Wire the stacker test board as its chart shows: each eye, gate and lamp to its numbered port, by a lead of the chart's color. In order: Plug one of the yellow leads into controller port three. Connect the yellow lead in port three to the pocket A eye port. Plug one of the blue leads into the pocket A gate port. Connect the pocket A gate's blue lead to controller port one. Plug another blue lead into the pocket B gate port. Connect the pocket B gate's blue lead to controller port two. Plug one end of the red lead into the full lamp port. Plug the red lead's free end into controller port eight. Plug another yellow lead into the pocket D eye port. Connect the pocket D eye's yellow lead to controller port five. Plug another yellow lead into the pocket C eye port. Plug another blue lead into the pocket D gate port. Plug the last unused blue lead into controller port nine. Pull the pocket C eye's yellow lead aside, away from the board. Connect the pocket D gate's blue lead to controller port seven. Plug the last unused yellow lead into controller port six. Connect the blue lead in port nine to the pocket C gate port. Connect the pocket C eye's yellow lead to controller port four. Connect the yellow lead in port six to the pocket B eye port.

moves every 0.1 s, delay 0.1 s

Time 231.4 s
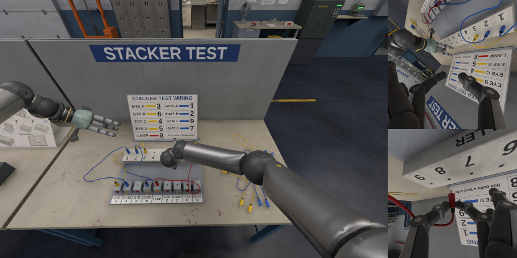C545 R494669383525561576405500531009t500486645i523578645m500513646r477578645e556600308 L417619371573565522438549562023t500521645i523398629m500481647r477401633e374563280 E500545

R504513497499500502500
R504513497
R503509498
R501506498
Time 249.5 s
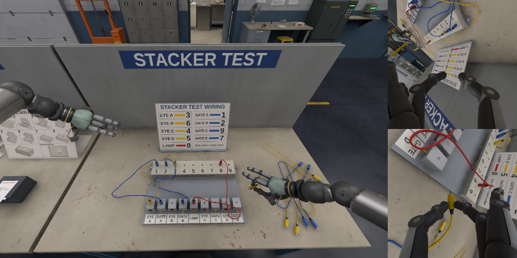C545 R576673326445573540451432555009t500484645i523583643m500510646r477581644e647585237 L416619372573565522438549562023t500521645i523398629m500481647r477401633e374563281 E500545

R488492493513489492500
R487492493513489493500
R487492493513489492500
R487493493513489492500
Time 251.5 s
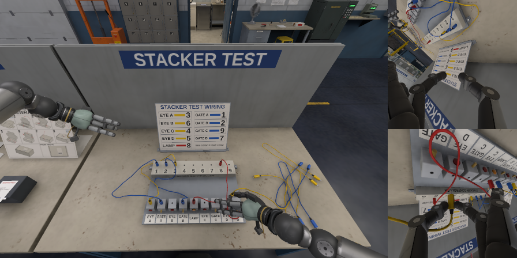C545 R546667313452562562416489446009t500484645i523583643m500510646r477581644e642595227 L416619372573565522438549562023t500521645i523398629m500481647r477401633e374563281 E500545

R490511494506495494500
R494507496
hold
R501500499
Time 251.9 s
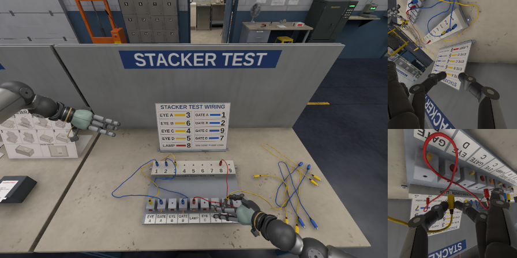C545 R542671311453561564419499441009t500484645i523583643m500510646r477581644e638602224 L417619372573565522438549562023t500521645i523398629m500481647r477401633e374563281 E500545

hold
R501499499501500500500
R501499499
hold
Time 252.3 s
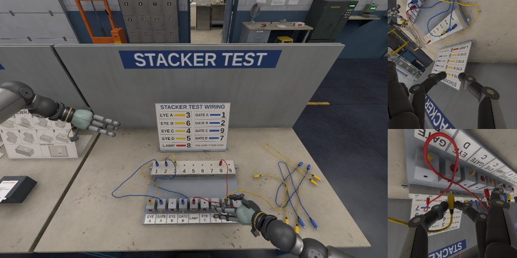C545 R542671311453560564419500441009t500484645i523583643m500510646r477581644e638602224 L417619372573565522438549562023t500521645i523398629m500481647r477401633e374563281 E500545

hold
hold
hold
R501500499
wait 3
R499506497
R497513496
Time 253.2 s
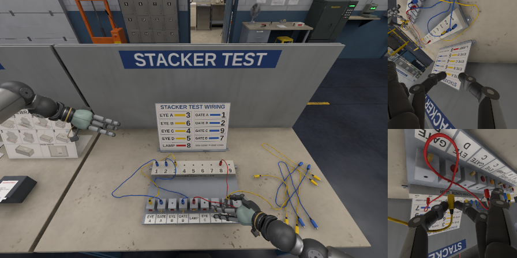C545 R543671311453560564419500441009t500484645i523583643m500510646r477581644e638602224 L416619372573565522438549562023t500521645i523398629m500481647r477401633e374563281 E500545

R498512497
R500509499
R504504500
R506501501
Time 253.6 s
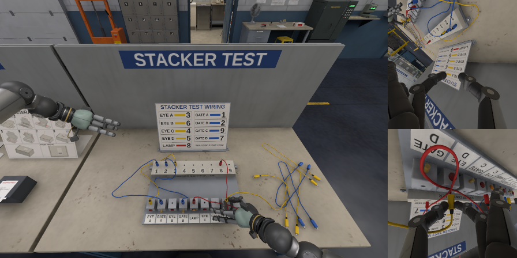C545 R542676311453560564419500441009t500484645i523583643m500510646r477581644e636605223 L417619372573565522438549562023t500521645i523398629m500481647r477401633e374563281 E500545

R508499502
R508499502
R505499501
R502497499
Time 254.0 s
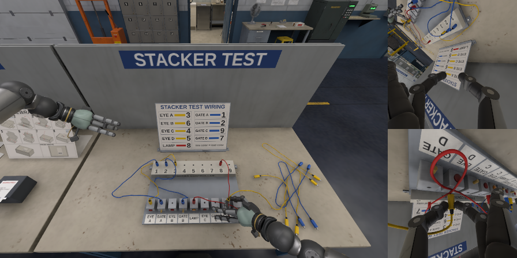C545 R545676312453560564419500441009t500484645i523583643m500510646r477581644e638603223 L416619372573565522438549562023t500521645i523398629m500481647r477401633e374563281 E500545

R498494498
R495493497
R496495497
hold
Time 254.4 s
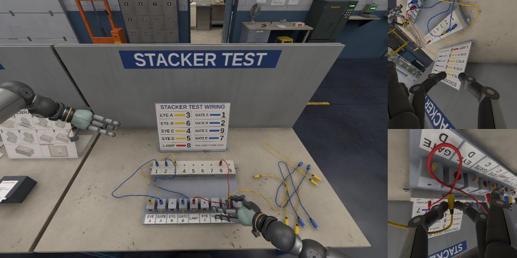C545 R544674312453560564419500441009t500484645i523583643m500510646r477581644e638602223 L416619372573565522438549562023t500521645i523398629m500481647r477401633e374563281 E500545

R500499499
hold
hold
hold
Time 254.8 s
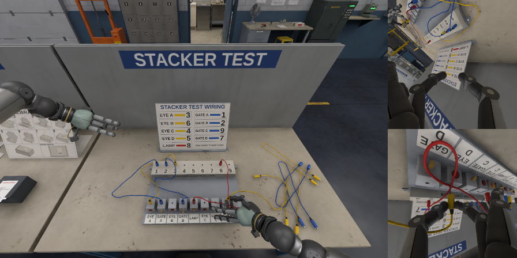C545 R543674311453560564419500441009t500484645i523583643m500510646r477581644e638603223 L416619372573565522438549562023t500521645i523398629m500481647r477401633e374563281 E500545

R500502500498500499500
R499504501497500498500
R499506500497500498500
R500506499
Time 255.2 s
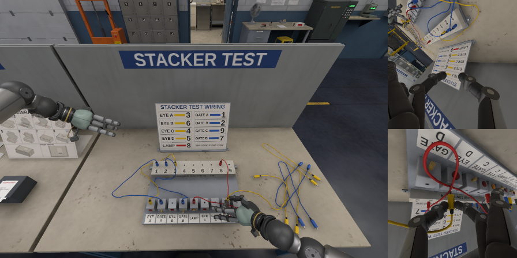C545 R543675312454563563419500441009t500484645i523583643m500510646r477581644e637603224 L416619372573565522438549562023t500521645i523398629m500481647r477401633e374563281 E500545

R501504499
hold
hold
hold
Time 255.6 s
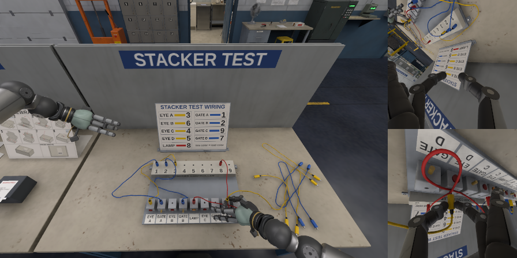C545 R543676312454564562419499441009t500484645i523583643m500510646r477581644e637604224 L417619372573565522438549562023t500521645i523398629m500481647r477401633e374563281 E500545

hold
R500498499
R500496499
hold
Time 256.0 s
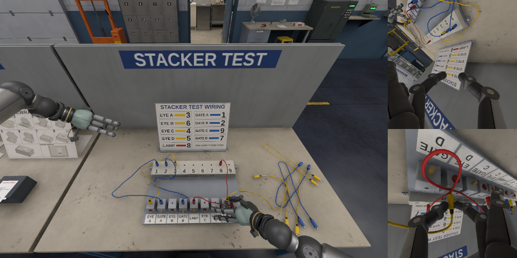C545 R543676312454564562419499441009t500484645i523583643m500510646r477581644e637604224 L416619372573565522438549562023t500521645i523398629m500481647r477401633e374563281 E500545

R500498500
R500500500
R500502499
R500503499
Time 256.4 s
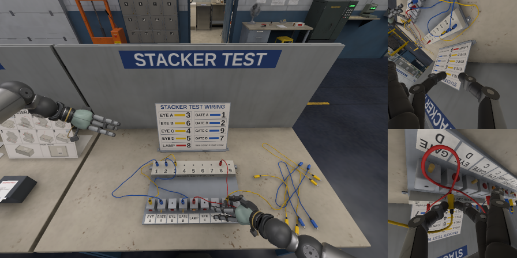C545 R543676312454564562419499441009t500484645i523583643m500510646r477581644e637604225 L416619372573565522438549562023t500521645i523398629m500481647r477401633e374563281 E500545

hold
R501501498
R501501498
hold
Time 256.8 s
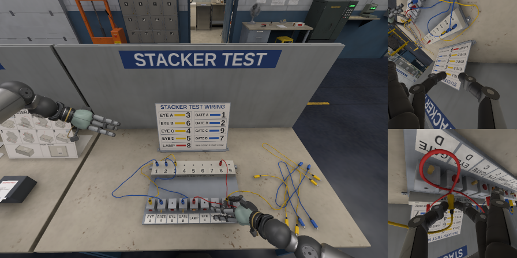C545 R543677312454564562419499441009t500484645i523583643m500510646r477581644e636605224 L416619372573565522438549562023t500521645i523398629m500481647r477401633e374563281 E500545

Rm500490495r500499500
Rt500509496m500487494
Rt500511496m500485493r500499500
Rt500512495m500483492r500498501
Rt500513495m500481491
Rt500517492m500475486r500499500
R500501499t500522489m500468481
R500503500t500523489m500468480
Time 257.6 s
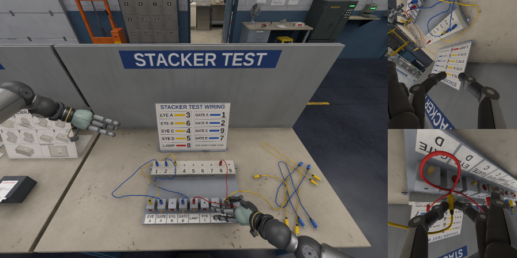C545 R543677312454564562419499441007t500485644i523583643m500509645r477578645e636605224 L417619372573565522438549562023t500521645i523398629m500481647r477401633e374563281 E500545

R501504500t500521490m500470482
R501505499t500523489m500468480
R500507499
R500509499500500500500
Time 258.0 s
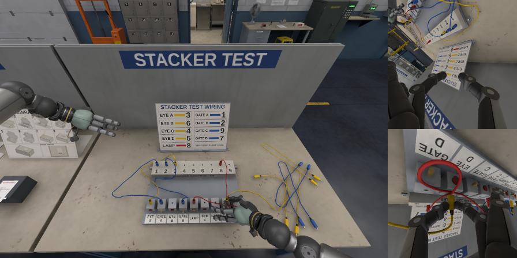C545 R543678313454563562419499441007t500485644i523583643m500509645r477578645e636606225 L417619372573565522438549562023t500521645i523398629m500481647r477401633e374563281 E500545

R500510499
R500512499
R501512500
hold
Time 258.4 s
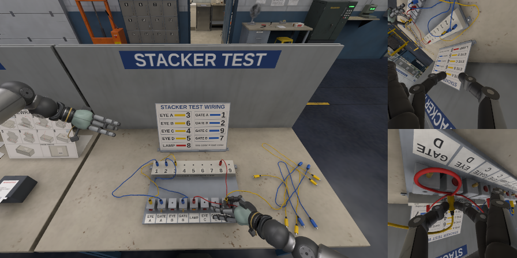C545 R542679313454562563419499441006t500485644i523583643m500509645r477578645e635606225 L417619373573565522438549562023t500521645i523398629m500481647r477401633e374563282 E500545

hold
R501511499
hold
hold
R501513500495500500500
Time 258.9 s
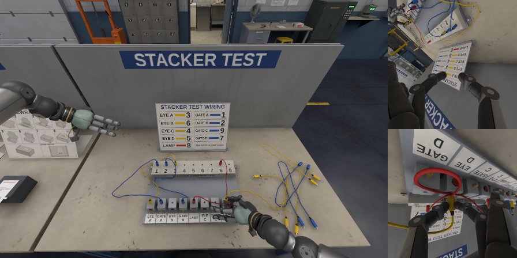C545 R542679313454562563419499441006t500485644i523583643m500509645r477578645e635607225 L417619373573565522438549562023t500521645i523398629m500481647r477401633e374563283 E500545

R501515501493500500500
R500512503495500500500
R498504505498500500500t500515493m500472484
Rt500511495i500506496m500476487r500501500
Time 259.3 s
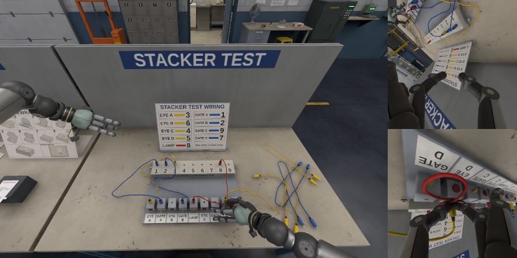C545 R542681313453566559419495441000t500491641i523583643m500508645r477578645e635606227 L416619373573565522438549562023t500521645i523398629m500481647r477401633e374563283 E500545

Rt500512495i500507496m500475486r500502499
Rm500474485r500503499
Rt500513494m500473484
Rt500514494m500472483r500501500
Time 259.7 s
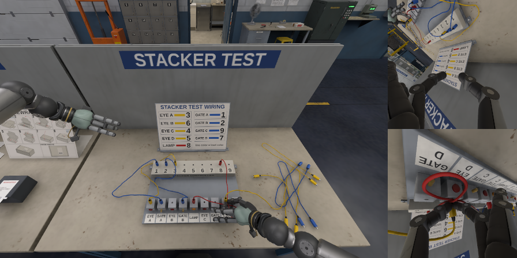C545 R543681313453566559419495441000t500491641i523587641m500508645r477580644e635606227 L416619373573565522438549562023t500521645i523398629m500481647r477401633e374563283 E500545

Rt500515493m500471482
Ri500501499m500470481r500498501
R499502502t500516492m500469480
R501498498
R502495495
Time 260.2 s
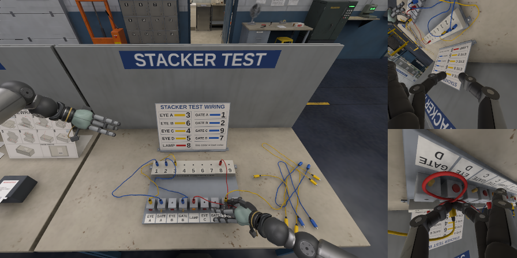C545 R543681311454567558419495441000t500491641i523586642m500507645r477580644e636605226 L417619373573565522438549562023t500521645i523398629m500481647r477401633e374563282 E500545

R502492492t500517492i500503498r500498501
R504491487t500515493m500472483
R505493484t500517492m500474483
R506498482t500515493m500476485
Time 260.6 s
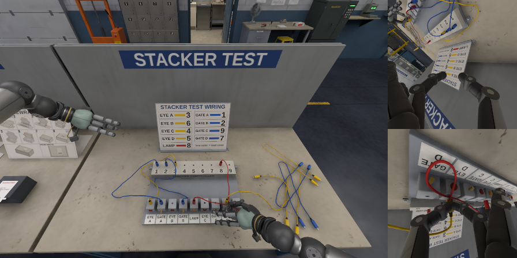C545 R545679307454567558419495441000t500491642i523585642m500503643r477578645e638602224 L416619372573565522438549562023t500521645i523398629m500481647r477401633e374563281 E500545

R505499485t500494503i500517487m500505503r500524484
R504500491t500498503m500501503
Rt500499503i500515488
Rt500502501r500509493
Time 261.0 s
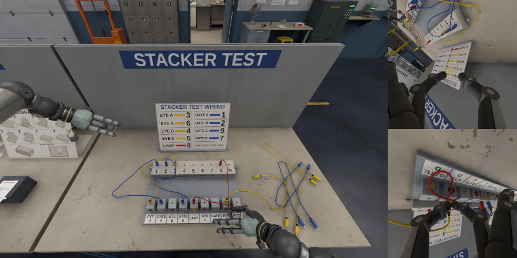C545 R546678303454567559419495441000t500489645i523598633m500505646r477599632e640598222 L416619372573565522438549562023t500521645i523398629m500481647r477401633e374563281 E500545

Rt500504500
Rt500503499m500497499
Rt500511495i500502498m500482491r500496503
Rt500512494i500496503m500480489r500494505
Rt500509496i500494505m500485493
R500500500t500504498i500498501m500493496r500499501
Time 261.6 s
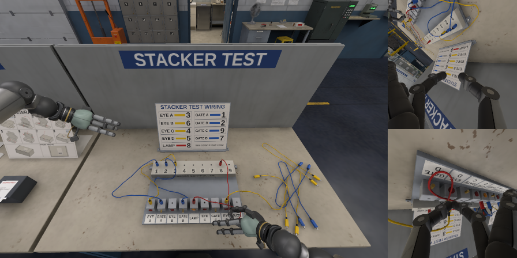C545 R546678303454567559419495441000t500491644i523597634m500504646r477600631e640598222 L416619372573565522438549562023t500521645i523398629m500481647r477401633e374563281 E500545

R500501500t500496499i500507494m500505499r500503498
R500501499t500491500m500512500r500505496
Ri500507494m500512501
Rm500509501
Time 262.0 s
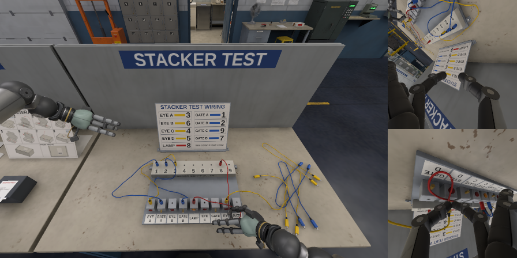C545 R546679303454567559419495441001t500489644i523595635m500507646r477601631e640599222 L416619372573565522438549562023t500521645i523398629m500481647r477401633e374563281 E500545

Ri500503497
Rm500501500
hold
Ri500505496
Rt500501500m500499500
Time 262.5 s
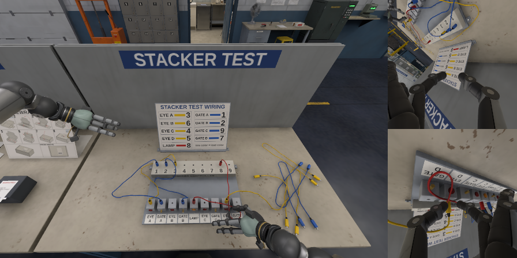C545 R546679303454567559419495441016t500482645i523595636m500516647r477603629e640599222 L416619372573565522438549562023t500521645i523398629m500481647r477401633e374563281 E500545

R500501499
R500507498i500504496
R499512498i500504497
R499513499
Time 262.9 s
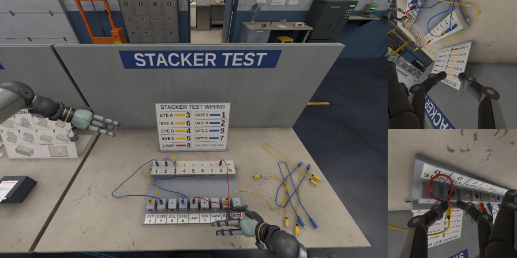C545 R546682303454567558419495441014t500483644i523599632m500515647r477603629e638601221 L416619372573565522438549562023t500521645i523398629m500481647r477401633e374563281 E500545

R500511500
R500510500
R500509501
R500505501
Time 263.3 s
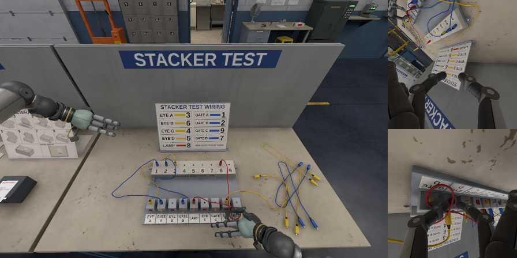C545 R545687303454567559419495441014t500483644i523602629m500515647r477603629e636604221 L416619372573565522438549562023t500521645i523398629m500481647r477401633e374563281 E500545

Rt500500501
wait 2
Rt500499500m500498500
Rm500495500
hold
Rm500495500
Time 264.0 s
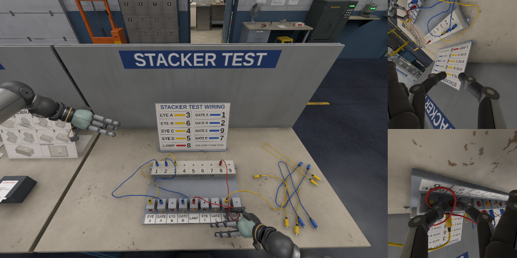C545 R545687303454567559419495442011t500484645i523603629m500513647r477603629e636604221 L416619372573565522438549562023t500521645i523398629m500481647r477401633e374563281 E500545

Rm500495500
Rm500495500
Rm500495500
Rm500495500
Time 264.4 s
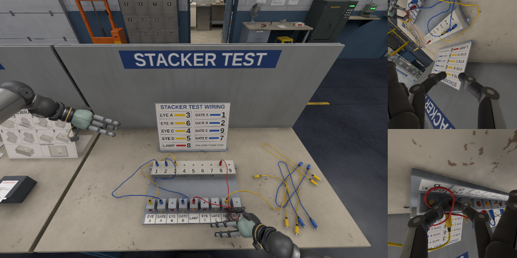C545 R545687303454567559419495442006t500483645i523603629m500507647r477603629e636604221 L417619372573565522438549562023t500521645i523398629m500481647r477401633e374563281 E500545

Rm500495500
hold
Rt500505498i500498502m500492496r500499501
Rt500506498i500495504m500492495r500497502
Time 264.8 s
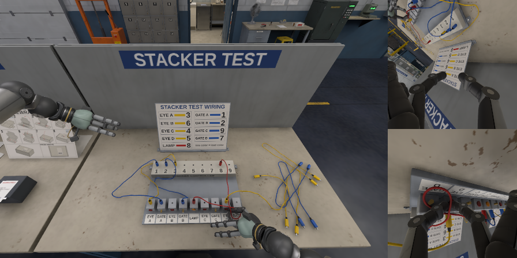C545 R545687303454567559419495442002t500483645i523603629m500503647r477603629e636604221 L416619372573565522438549562023t500521645i523398629m500481647r477401633e374563281 E500545

Ri500494505m500493496r500496503
Rt500506499r500496503
Ri500495504r500494505
Ri500495503
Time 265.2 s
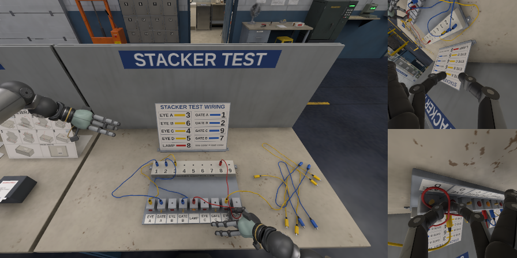C545 R545687303454567559419495442000t500485644i523598633m500500645r477599632e636604221 L416619372573565522438549562023t500521645i523398629m500481647r477401633e374563281 E500545

R500500497i500496503r500495504
R503500492
R505501488r500499500
R508501485t500505498i500498501m500494497r500499500
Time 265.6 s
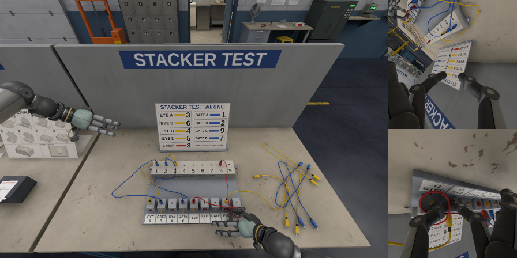C545 R546687302454567559419495442000t500486645i523593637m500500645r477593637e637602220 L416619372573565522438549562023t500521645i523398629m500481647r477401633e374563281 E500545

R508502485t500506498i500496503m500493497r500496502
R506504487t500505498i500494504m500494497r500493504
R504506490i500493504
Rt500506498i500495503m500493497r500494503
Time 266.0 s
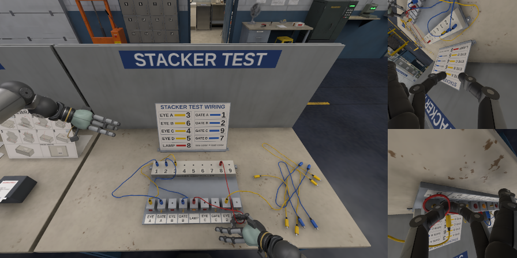C545 R549688297454566559419495442000t500486645i523590639m500500645r477590638e638600219 L416619372573565522438549562023t500521645i523398629m500481647r477401633e374563281 E500545

Rt500507497i500495503m500491496r500495503
Rt500508497i500495503m500490495r500495503
Rt500510496i500496502m500488493
Rt500511495m500486492r500495503
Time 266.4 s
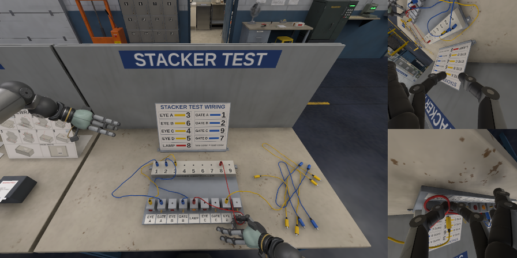C545 R549689296454566559419495442000t500486645i523583643m500499645r477583642e638600218 L417619372573565522438549562023t500521645i523398629m500481647r477401633e374563281 E500545

Rt500512495i500498501m500485491
Ri500499500
Rt500507497i500506497m500494496r500506497
R502501497t500499499i500514492m500509500r500514492
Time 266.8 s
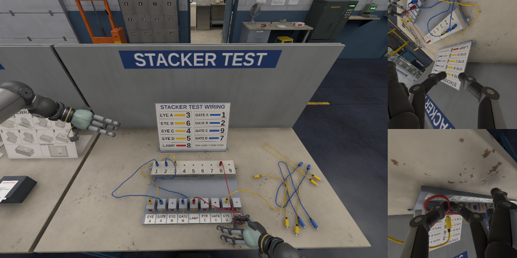C545 R549689296454566559419495442000t500486645i523580644m500499645r477579645e638600218 L416619372573565522438549562023t500521645i523398629m500481647r477401633e374563281 E500545

Rt500494500i500514492m500519502r500523485
R502501498t500493501i500512491m500520502
Rt500494501m500514502
Rm500506501r500504496
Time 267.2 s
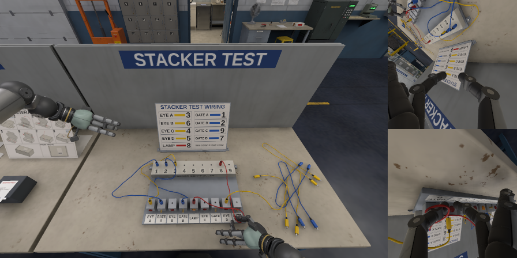C545 R550690296454567558419495442012t500483644i523595636m500513646r477598633e638600218 L416619372573565522438549562023t500521645i523398629m500481647r477401633e374563281 E500545

R501499500t500499500i500505496m500501500
R501498500r500501499
R501490499i500505496r500504496
R502483499i500504497r500504496
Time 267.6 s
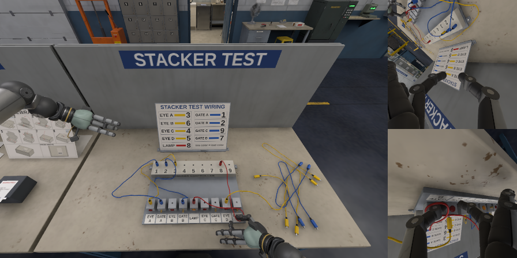C545 R550689296454567559419495442020t500480645i523597634m500518647r477599632e639599219 L417619372573565522438549562023t500521645i523398629m500481647r477401633e374563281 E500545

R502481500i500504496
R501481503501499500500r500504496
R498483509502499500500i500504497r500504496
R494486515502500500500r500504496
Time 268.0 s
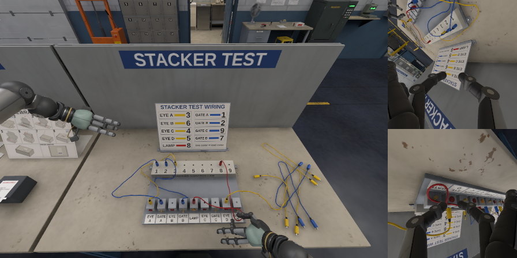C545 R550682297454567558419495441020t500480645i523600631m500518646r477600632e642595220 L416619372573565522438549562023t500521645i523398629m500481647r477401633e374563281 E500545

R492490518503501499500
R492494519503500499500
R492494518502500500500
R494495514502500500500
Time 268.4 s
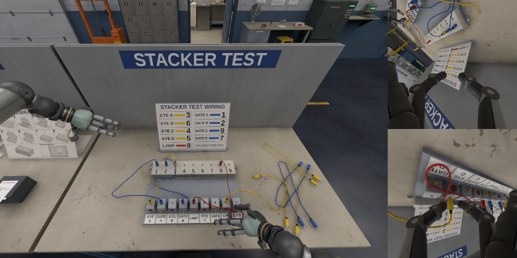C545 R547677306454564561419499441020t500480645i523603629m500518646r477600632e640599223 L417619372573565522438549562023t500521645i523398629m500481647r477401633e374563281 E500545

R497497507
hold
hold
hold
hold
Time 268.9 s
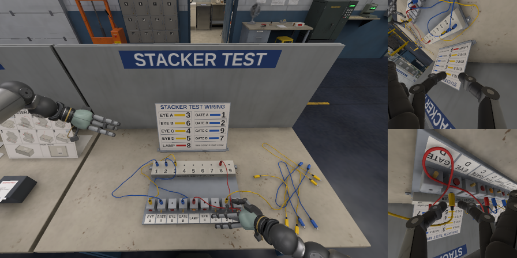C545 R546676308454564562419500441020t500480645i523603629m500518646r477600632e639601223 L416619372573565522438549562023t500521645i523398629m500481647r477401633e374563281 E500545

R500500500r500503497
R498501504t500502499i500499501m500497499
R495503507t500505498i500496503m500492497r500501499
R494503509t500501500i500499500m500498500r500503497
R494502508t500504499i500498502m500495498r500502498
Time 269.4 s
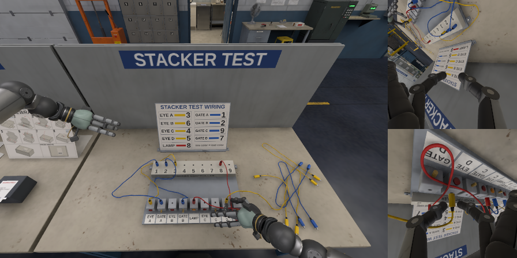C545 R544677310454564562419500441016t500482644i523602630m500516646r477599633e638603224 L416619372573565522438549562023t500521645i523398629m500481647r477401633e374563281 E500545

R497501504t500498501i500503498m500504502r500504496
Rr500504496
Rm500504502r500506494
hold
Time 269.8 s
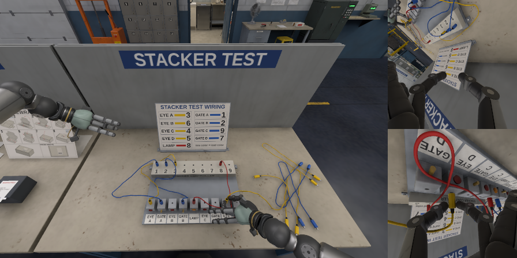C545 R543677313454564562419500441017t500482644i523603629m500517647r477598633e636605225 L417619372573565522438549562023t500521645i523398629m500481647r477401633e374563281 E500545

hold
Rt500503501m500496500r500504496
Rt500504501m500494500
Rt500505500
Rt500506500m500494500
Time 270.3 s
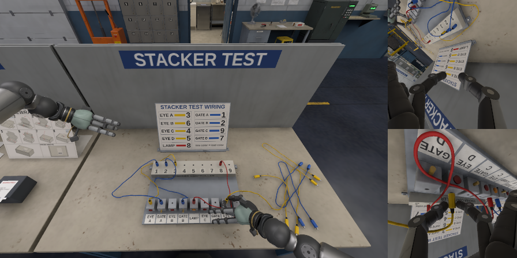C545 R543677313454564562419500441013t500483645i523603629m500514647r477598633e636605224 L416619372573565522438549562023t500521645i523398629m500481647r477401633e374563281 E500545

Rt500506498m500492497r500504497
Rt500514494i500497503m500478489r500501499
Rt500522488i500494505m500466479r500498502
Rt500524487i500492506m500464477r500494505
R500500499501500501500t500525487i500493505m500464477r500494505
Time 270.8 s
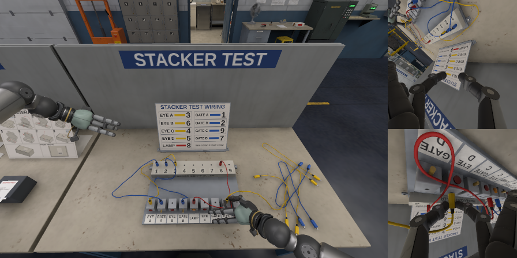C545 R543677313454564562419500441009t500486645i523601631m500512647r477599632e636605225 L416619372573565522438549562023t500521645i523398629m500481647r477401633e374563281 E500545

R501501498503500501500i500494505r500494505
R501503497503500501500i500493504r500494504
R500506498i500493504
R500508499i500493504r500497502
